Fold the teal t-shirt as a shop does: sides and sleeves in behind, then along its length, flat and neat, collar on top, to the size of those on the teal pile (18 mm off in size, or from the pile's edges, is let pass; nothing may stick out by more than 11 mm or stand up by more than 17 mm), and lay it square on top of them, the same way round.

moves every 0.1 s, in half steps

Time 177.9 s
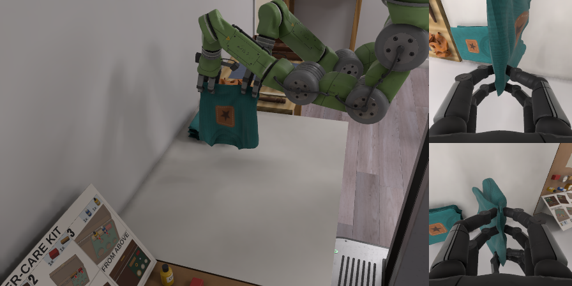C535 R523653542469590470477462410004t518490644i518510644m482511644r482493643e604642562 L488653552488594533470528409003t518510643i518491644m482490644r482510643e558624497

R502498461500490500500 L500498447500492500500 B505502476
R502498461498490500500 L498498450500492500500 B505502475
R500498462498490500500 L498500450498490500500 B505502476
R500500462500492500500 L498500448498490500500 B504502476
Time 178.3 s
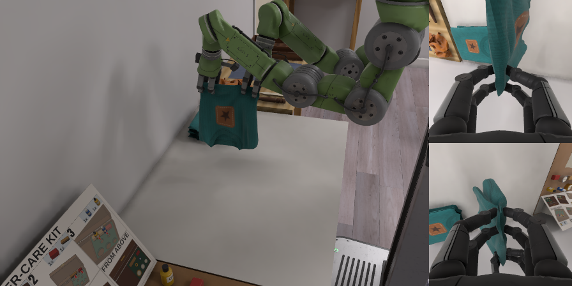C535 R523653542470590470477462410004t518490644i518510644m482511644r482493643e604642562 L488653552488594532470527409003t518510643i518491644m482490644r482510643e558626497

R502498459500492500500 L498498450500490500500 B504502475
R504498459500490500500 L500498447500490500500 B505502475
R502498459500490502500 L500498447500490500500 B505502475
R500498462498490502500 L498500448500490498500 B505502475
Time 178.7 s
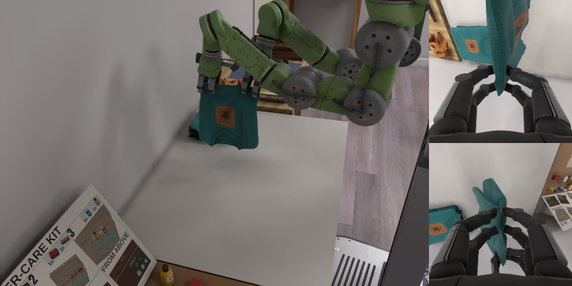C535 R523653542469591470476463410004t518490644i518510644m482511644r482493643e605641562 L489653552488594533470528409003t518510643i518491644m482490644r482510643e557628498

R500498462498490500500 L498498448500490500500 B504502475
R502498461500490500500 L498498450500490500500 B505502476
R504498461500490500500 L500498449500492500500 B505502476
R502498461498490500500 L498498450498492500500 B505502476
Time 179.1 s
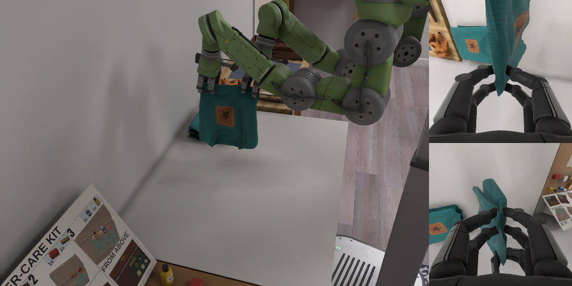C535 R523653542470590470477463410004t518490644i518510644m482511644r482493643e605641561 L488653552488594533469528409003t518510643i518491644m482490644r482510643e557629498

R502498461498490500500 L498500450498490500500 B504502476
R502498461500490502500 L500498449500490500500 B504502476
R502498463500490502500 L501498451500490500500 B504502476
R502498463500492500500 L501498453500492500500 B505502476
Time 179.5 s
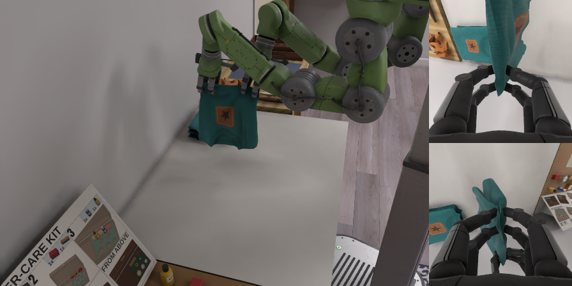C535 R523653542469590470477462410004t518490644i518510644m482511644r482493643e605641561 L488653552488594533470528409003t518510643i518491644m482490644r482510643e557630499

R502498463500492500500 L499498454500492500500 B504502477
R501498465498490500500 L497498454498490500500 B504501478
R503498465498490500500 L499500454498490500500 B504501478
R503498467500492500500 L501498455500492500500 B504502479
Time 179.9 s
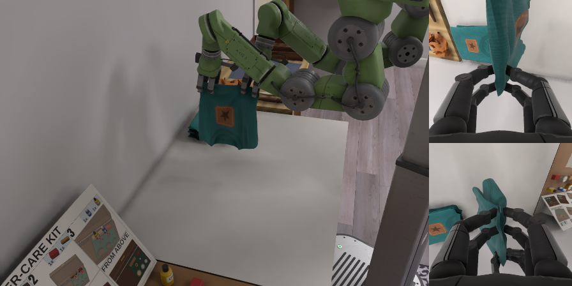C535 R523653543470590470477462410004t518490644i518510644m482511644r482493643e605640561 L488653552488594532470527409003t518510643i518491644m482490644r482510643e557630501

R503498467500492500500 L502498457500492500500 B504502479
R501498467500492502500 L500498458500492500500 B504502480
R501498467498492502500 L500500458500492498500 B504502480
R503498469498492500500 L500498460500494500500e506504487 B504502481
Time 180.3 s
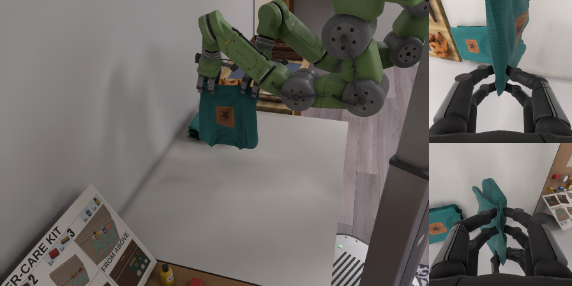C535 R522653543469590470477462410004t518490644i518510644m482511644r482493643e606640560 L488653552488594533470528409003t518510643i518491644m482490644r482510643e557631502

R504498471500494500500 L501498464498494500500e506506489 B503501482
R502498473500494500500 L501498465498492500500e508504489 B503501482
R504496473500494500500 L501496465500492500500e506502489 B503501483
R504498473500494500500 L501498467500494500500 B503501484
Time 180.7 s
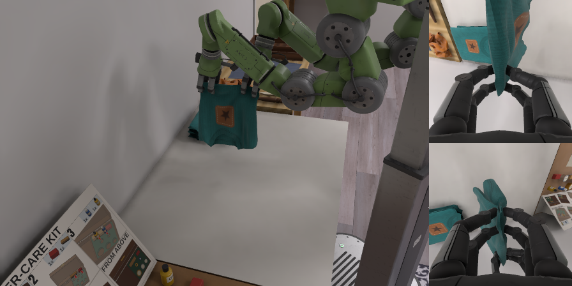C535 R523653543470590470476463410004t518490644i518510644m482511644r482493643e606640560 L488653553488594532470528409003t518510643i518491644m482490644r482510643e557632504

R502498475498494500500 L501498467500494500500 B503501485
R503498477498494502500 L501500469500494500500 B503502485
R501498480500494502500 L500500472 B503502486
R501500480500494500500 L500498474498496500500 B502501487
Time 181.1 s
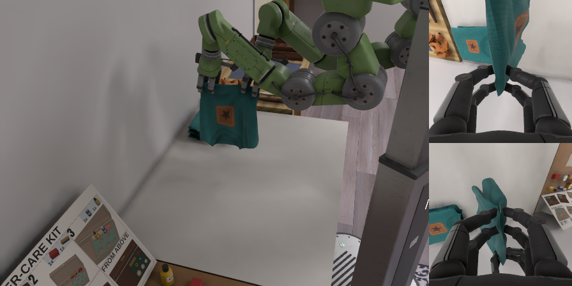C535 R522653543469590470477462410004t518490644i518510644m482511644r482493643e606640560 L488653553488594533469528409003t518510643i518491644m482490644r482510643e557632505

R503498481500496500500 L500498474498494500500 B502501489
R505498481500496500500 L503498477500496500500 B502501489
R504498483500496500500 L503496479500496500500 B502501490
R502498486500496500500 L501498482500496500500 B502500491
